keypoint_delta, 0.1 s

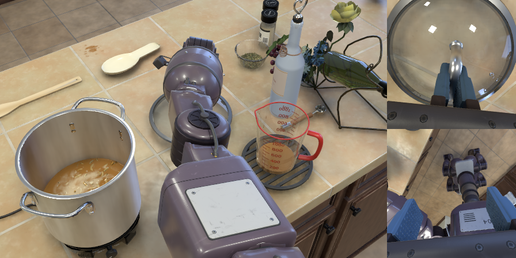R 335 384 509, 0 100 0, 98 0 -20, 94. L -20 846 888, -14 99 8, 57 1 82, 10. Camera 921, -1 73 68, 100 1 0

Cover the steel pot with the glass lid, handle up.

R500499498501501501501501501 L497446494495500492506500508
